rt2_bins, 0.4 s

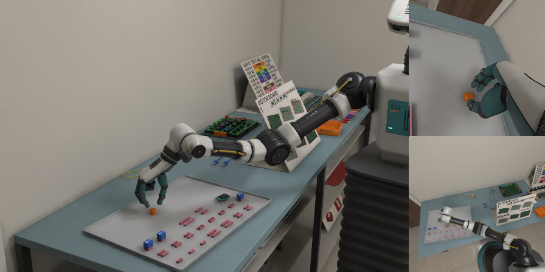R 621 -553 47, 0 0 -100, 83 -55 0, 24, tips 15 27 124, 24 66 125, 6 66 125, -10 40 66, -21 39 59. Base. Camera 1593 454 722, -73 -60 -31, -64 77 0

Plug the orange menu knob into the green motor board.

0 128 128 114 128 128 128 190 128 128 128 128 128 128 128 128 128 128 128 128 128 128 128 128 128 128
